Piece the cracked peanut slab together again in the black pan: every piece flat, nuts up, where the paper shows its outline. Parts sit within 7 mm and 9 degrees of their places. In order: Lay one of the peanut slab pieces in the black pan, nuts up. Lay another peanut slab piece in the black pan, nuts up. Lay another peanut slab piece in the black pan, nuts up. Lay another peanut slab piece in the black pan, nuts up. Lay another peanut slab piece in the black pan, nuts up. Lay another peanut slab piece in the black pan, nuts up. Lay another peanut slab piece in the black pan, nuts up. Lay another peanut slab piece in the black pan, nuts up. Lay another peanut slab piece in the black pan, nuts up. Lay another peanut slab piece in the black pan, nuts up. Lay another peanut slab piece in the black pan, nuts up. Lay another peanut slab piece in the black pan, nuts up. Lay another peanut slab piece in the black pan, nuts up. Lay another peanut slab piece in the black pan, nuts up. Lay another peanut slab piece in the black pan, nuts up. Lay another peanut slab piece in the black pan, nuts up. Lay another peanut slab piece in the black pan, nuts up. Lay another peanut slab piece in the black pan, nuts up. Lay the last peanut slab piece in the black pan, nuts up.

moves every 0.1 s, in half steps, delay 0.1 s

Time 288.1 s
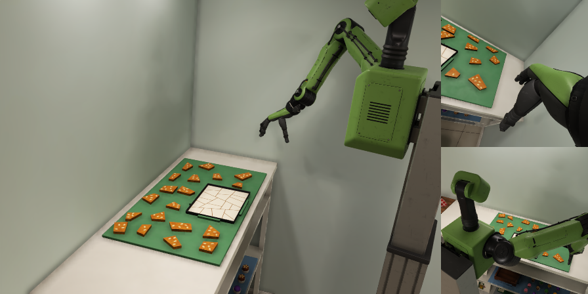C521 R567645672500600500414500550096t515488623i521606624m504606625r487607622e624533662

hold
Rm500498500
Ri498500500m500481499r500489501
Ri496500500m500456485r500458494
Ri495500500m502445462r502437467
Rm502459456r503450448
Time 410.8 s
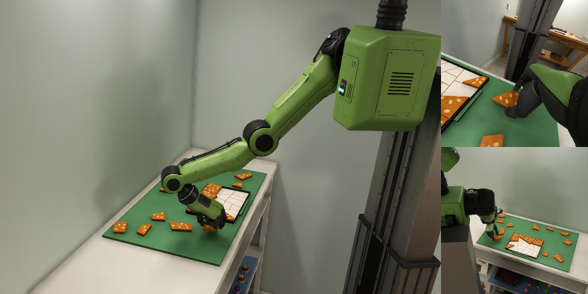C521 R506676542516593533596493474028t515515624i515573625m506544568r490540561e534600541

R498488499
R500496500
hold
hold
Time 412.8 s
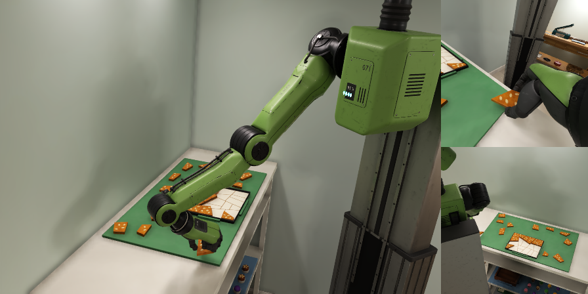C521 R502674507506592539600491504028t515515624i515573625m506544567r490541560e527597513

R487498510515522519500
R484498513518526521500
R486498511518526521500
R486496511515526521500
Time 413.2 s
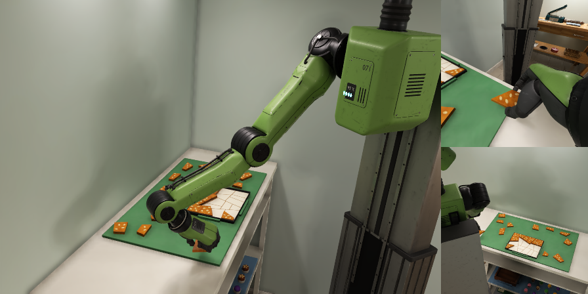C521 R498673509501587549599506487028t515515624i515573625m506544567r490541560e528599515

R487496510515526521500
R489496511515528521500t501506500
R487496513515528521500
R487496513514528523500
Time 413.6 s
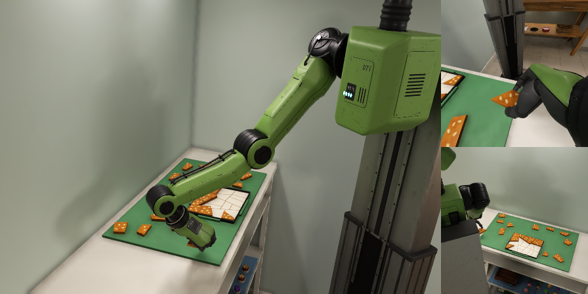C521 R496672512499581559592525469028t515515624i515573625m506544567r490541560e530602518

R489494511512528521500
R490494513512528521500
R490496513512528521500
R491496514512528521500
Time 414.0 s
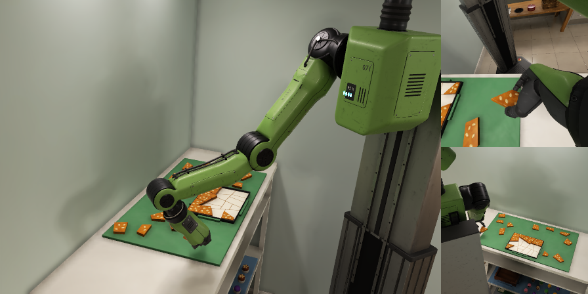C521 R493671515499574567578543454028t515515624i515573625m506544567r490541560e532605522

R490494515510528521500
R490496515510528521500
R491496514510528521500
R493496515508528523500
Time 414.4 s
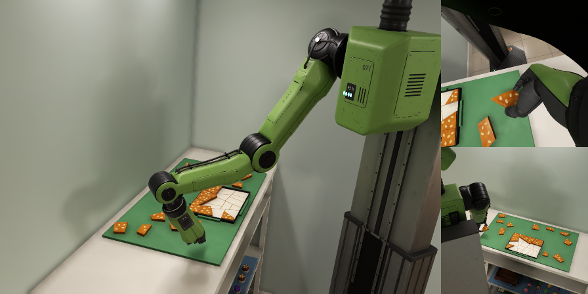C521 R491670518503569572558558443028t515515624i515573625m506544567r490541560e535607526

R493494515508530523500
R494494517508530523500
R494494517505528523500
R496496518505528523500
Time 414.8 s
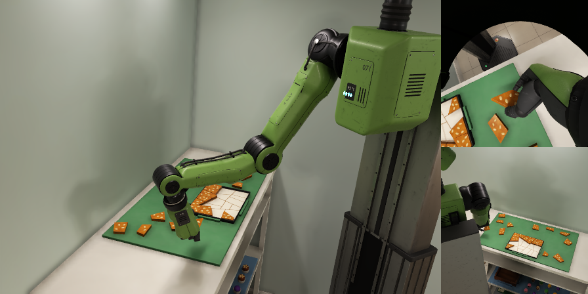C521 R490668522507566575534569436028t515515624i515573625m506544567r490541560e538610531

R496498518505530523500
R497498520505530523500
R498498521504530524500
R500498520503528523500
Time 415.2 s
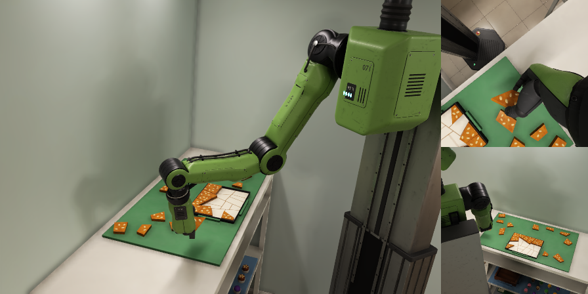C521 R489668526513565575506575434028t515515624i515573625m506544567r490541560e543613536

R501498521503528523500
R504498524501530524500
R504500524501530524500
R504500524500528523500
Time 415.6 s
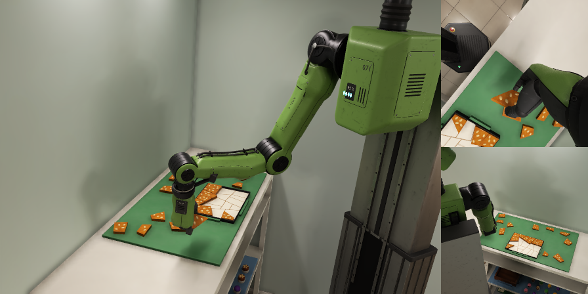C521 R490668530518567572478574436028t515515624i515573625m506544567r490541560e548616543

R505500526498528524500
R508500526498530524500
R507500527498528524500
R508502528495528524500
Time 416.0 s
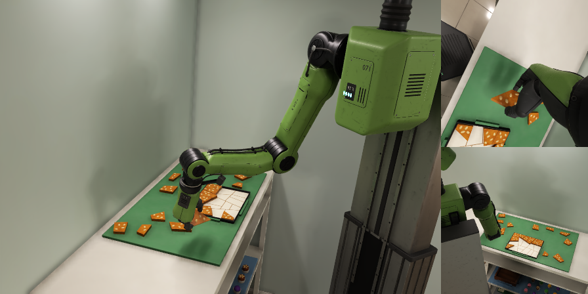C521 R492668536520572567452566443028t516515624i515573625m506544567r490541560e555617552

R511502528495528524500
R509498530495528524500
R511498528493528524500
R514500531493528524500
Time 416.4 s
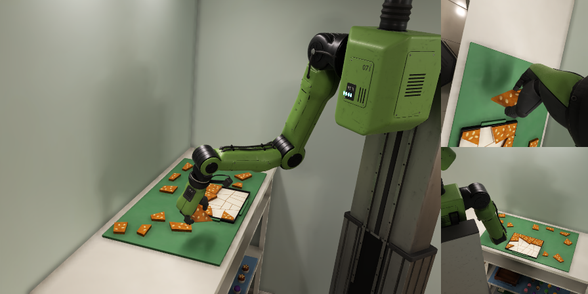C521 R494668542520579559430553453028t516515624i515573625m506544567r490541560e562617562

R515502536491528523500
R517500534490528524500
R518500533487526524500
R521502536486526522500
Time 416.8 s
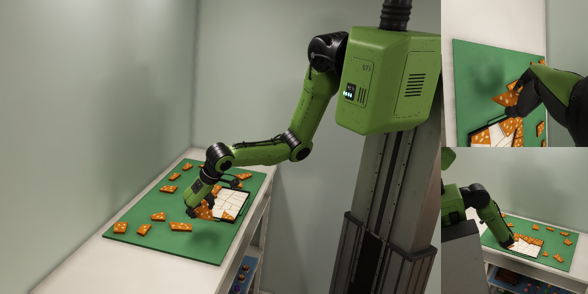C521 R497669548517586548413536466028t516515624i515573625m506544567r490541560e571615574

R522502540484528521500
R522502540483526520500
R524502539481524518500
R525504540480524517500
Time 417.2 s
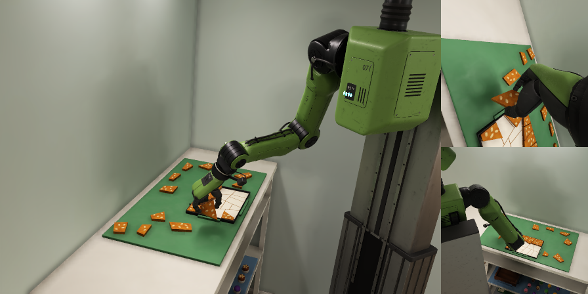C521 R502670556511594534404518480028t516515624i515573625m506544567r490541560e578607589

R526506541479524515500
R528506540477522511500
R528504537477522508500
R528504537476520507500
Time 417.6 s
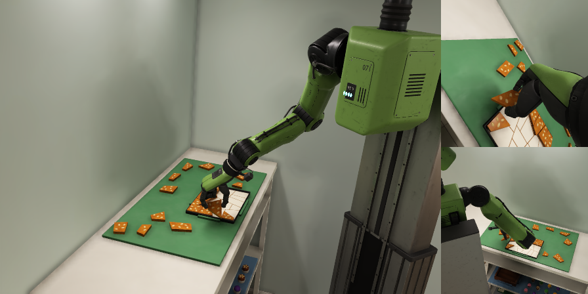C521 R508671564507598516400508495028t516515624i515573625m506544567r490541560e583596603

R528506540476520504500
R531506540475520500500
R531506537473520498500
R529504539473520495500
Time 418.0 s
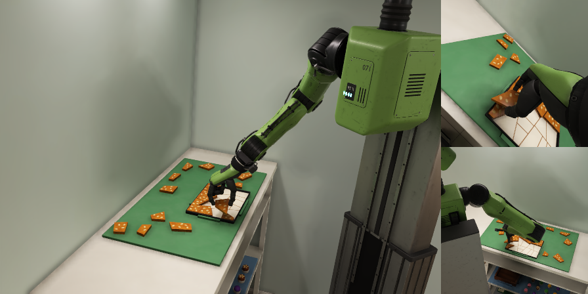C521 R514672572507600496401507508028t516515624i515573625m506544567r490541560e582582614

R529502539476520493500
R529500536476518490500
R528498534475518488500
R518498521485512493500
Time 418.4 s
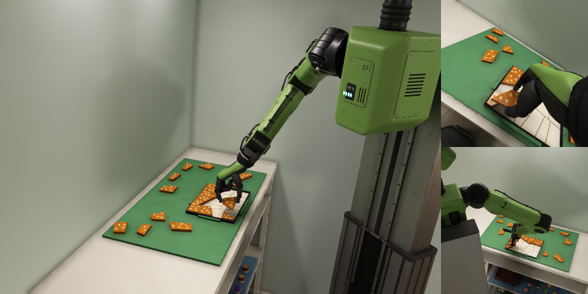C521 R520672579511596476403516520028t516515624i515573625m506544567r490541560e577569621

hold
R501498499500500500500
hold
hold
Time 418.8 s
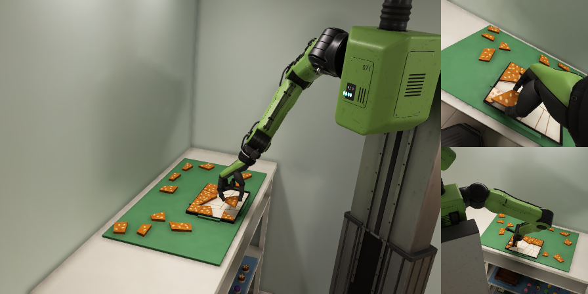C521 R521672580512596474404518521028t516515624i515573625m506544567r490541560e576567621

hold
hold
R500500500
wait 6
R500526503494500506500
R498552507490500510500
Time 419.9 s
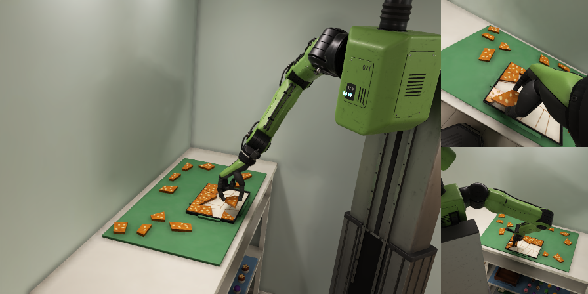C521 R521673580512596473404518521028t516515624i515573625m506544567r490541560e578570620

R501550504493500510500
R501536499498500507500
R501520496500500503500
R502506493
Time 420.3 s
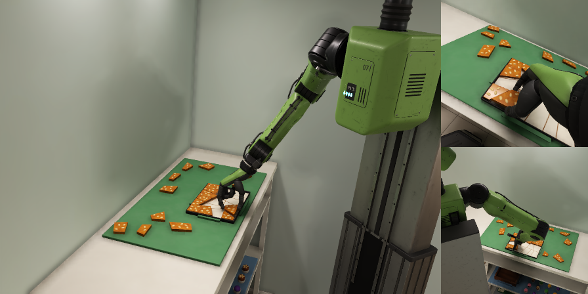C521 R521682580506595469403512521028t516515624i515573625m506544567r490541560e586580615

hold
hold
hold
Rt500503500i500497500
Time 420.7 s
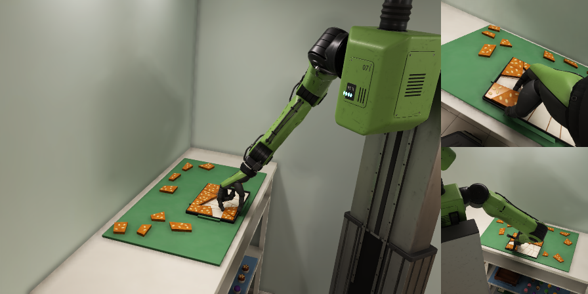C521 R521682580505595469403512521028t516515624i515573625m506544567r490541560e586580614

R500498500t500499500i499500500
Rt500499500i500502500
R501496501t500497500i500503500
R501480501501500496500t500496500i500504500
